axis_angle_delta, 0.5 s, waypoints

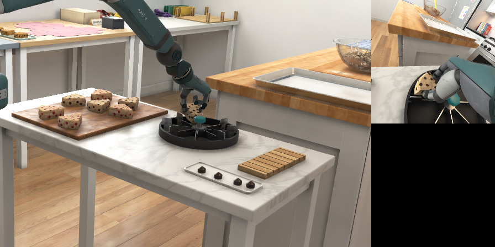R 710 -362 68, 29 20 -94, 55 -83 -1, 20, tips 15 21 124, 15 69 125, 6 44 68. Base. Camera -882 -834 534, 91 28 -30, 32 -94 8

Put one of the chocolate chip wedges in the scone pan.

position: -0.2 -0.2 -2.5; rotation: -0.92 -0.39 0.00 0.5; gripper: 0.4; thumb: 0.0 0.4 -0.1; index: 0.0 -0.4 -0.1; middle: 0.0 0.0 0.0
base: 0.0 0.0 0.0
